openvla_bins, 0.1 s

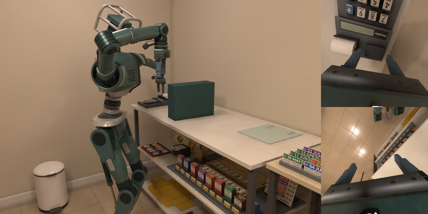R 4 -169 1345, 2 97 24, 20 -24 95, 110. L 3 -144 2438, 3 97 23, -48 -19 85, 71. Base. Camera 562, -2 -97 -24

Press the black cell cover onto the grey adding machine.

128 128 128 128 128 128 255 122 117 118 128 128 128 186 128 128 128
